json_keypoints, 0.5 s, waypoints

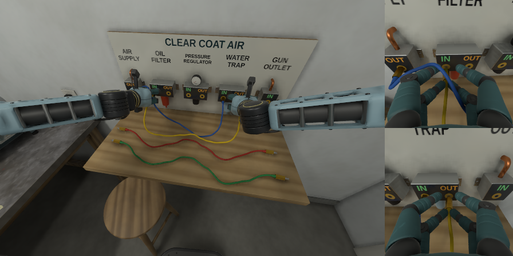R 606 -145 146, 91 -8 -40, -9 -100 0, 22, tips 19 -20 131, 19 19 131, -19 9 131, -19 -9 131. L 634 210 145, 90 -14 -40, -15 -99 1, 26, tips 18 20 131, 19 -22 132, -19 -14 131, -19 5 131. Base. Head 4 45. Camera 131 7 460, 71 5 -71, 7 -100 0
{"right": {"points": [496.8, -135.4, 193.8, 608.1, -123.7, 145.5, 604.5, -165.9, 145.5], "thumb": [18.6, -19.6, 130.8], "index": [18.6, 19.0, 131.5], "middle": [-18.6, 8.5, 131.0], "ring": [-18.6, -8.6, 130.8]}, "left": {"points": [526.0, 225.8, 193.6, 631.1, 187.0, 145.2, 637.8, 232.1, 144.9], "thumb": [18.2, 19.8, 130.9], "index": [18.6, -22.0, 131.7], "middle": [-18.6, -13.5, 130.7], "ring": [-18.6, 4.7, 131.2]}, "base": [0.0, 0.0, 0.000], "head": [0.069, 0.784]}

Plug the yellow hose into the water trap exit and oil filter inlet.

{"right": {"points": [520.9, -137.6, 191.1, 632.3, -125.6, 143.1, 628.7, -168.2, 143.1], "thumb": [18.6, -19.7, 130.8], "index": [18.6, 18.9, 131.1], "middle": [-18.6, -39.8, 80.8], "ring": [-18.6, 39.3, 81.4]}, "left": {"points": [527.9, 225.3, 193.7, 633.2, 187.5, 145.2, 639.6, 230.2, 145.1], "thumb": [18.2, 19.9, 130.8], "index": [18.6, -19.8, 131.4], "middle": [-18.6, 35.3, 84.8], "ring": [-18.6, -41.3, 79.3]}, "base": [0.2, 0.0, 0.000]}
